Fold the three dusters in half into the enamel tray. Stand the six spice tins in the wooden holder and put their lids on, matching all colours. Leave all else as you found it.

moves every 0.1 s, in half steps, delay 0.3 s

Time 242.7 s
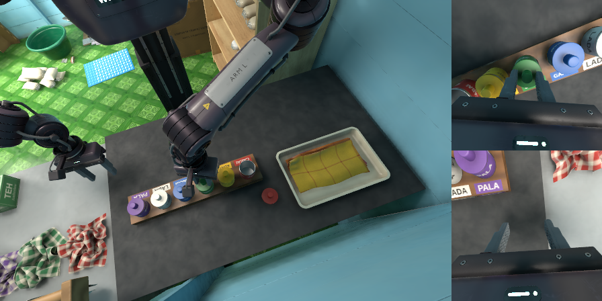C565 R391648298505598480404500474060e322540322 L471652292499599488401500514030e528559343

L501478502
L504466501e505480495
L510462501500500500503e509476496
L528470496500496500500
L548482491498494499505
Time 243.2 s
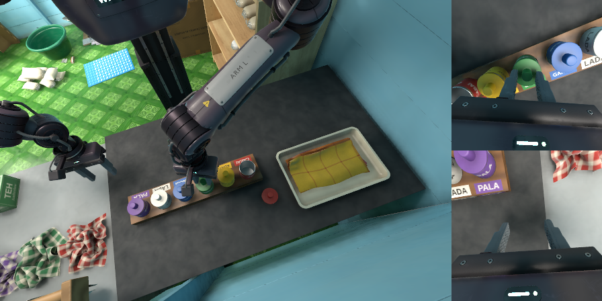C565 R391648298505598480404500474060e322540322 L471649292498599488401500514030e529557342

L562492486498494501500
L566496486498494501500
L568498486496492501500
L566500486496492501503
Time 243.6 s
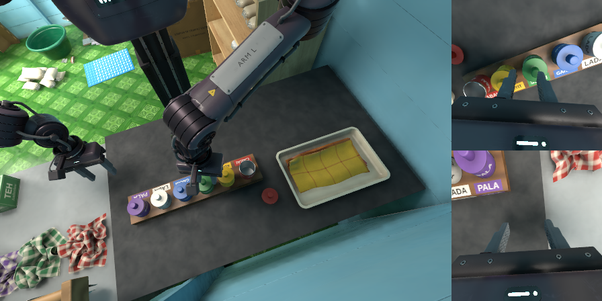C565 R390648298505598480404500474060e322540322 L479644290499599487401500511035e535554345

L566504488498492499500
L565510489498492499500e520494518
L564518493496494499500e521496521
L565524498496494499500
